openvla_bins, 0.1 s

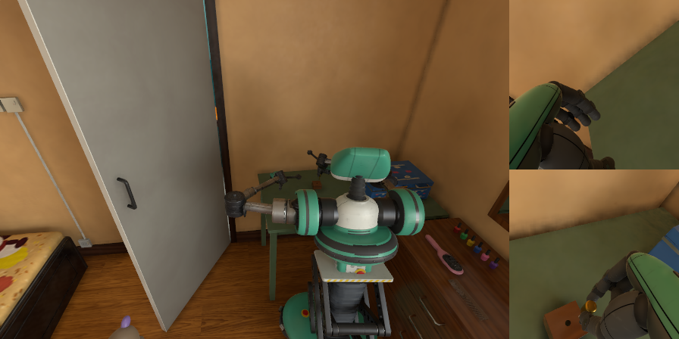R 437 31 1717, -14 70 70, 76 -38 53, 4, tips 15 33 124, 16 59 125, 7 45 62, -10 42 56, -22 42 51. L 151 92 1588, 1 66 75, 6 75 -66, 48, tips 15 -15 124, 21 -78 126, 4 -78 125, -12 -79 122, -27 -81 109. Base. Camera 1080, -3 -84 -54

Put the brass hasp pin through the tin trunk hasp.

139 120 117 128 131 130 0 128 128 128 128 128 128 128 128 128 128 128 128 128 128 128 128 128 128 128 128 128 128 128 128 128 128 128 128 128 128 128 128 128 128 128 128 128 128 128 128
